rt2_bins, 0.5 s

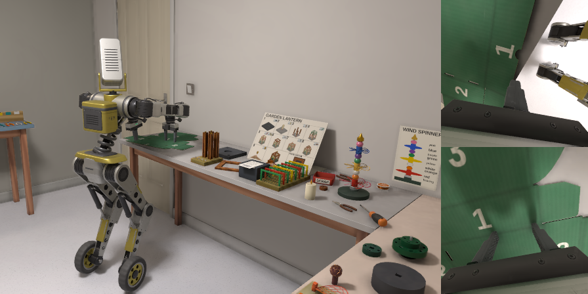R 523 -60 15, 1 0 -100, -6 -100 0, 70. L 308 68 47, 17 0 -99, -98 5 -17, 0. Base. Camera -1572 -1528 620, 86 44 -25, 46 -89 4

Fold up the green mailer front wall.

0 128 128 128 128 128 128 93 130 128 108 127 111 127 255 128 128 128
